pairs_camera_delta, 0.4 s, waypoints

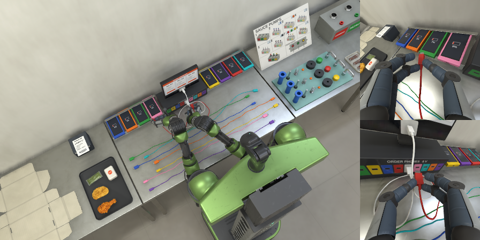R 81 -75 1962, 0 -57 82, 88 -40 -27, 11, tips 0 -15 146, 12 18 146, -12 10 144. L -146 2 1891, -77 2 64, 52 -56 65, 9, tips 0 13 146, 12 -18 147, -12 -7 142. Base. Camera 2608, -10 -43 -90

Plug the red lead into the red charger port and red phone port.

R: position x=-44 y=+7 z=+52 rotation rx=-0.8 ry=-3.3 rz=-7.0 grip=-11 thumb thumb_x=+0 thumb_y=+15 thumb_z=-6 index index_x=+0 index_y=+0 index_z=+0 middle middle_x=+0 middle_y=-28 middle_z=-18 | L: position x=+1 y=-1 z=+0 rotation rx=+0.1 ry=+0.1 rz=+0.1 grip=-9 thumb thumb_x=+0 thumb_y=-12 thumb_z=-5 index index_x=+0 index_y=+0 index_z=+0 middle middle_x=+0 middle_y=+26 middle_z=-18 | base forward=+0 left=+0 turn_left=+0.0
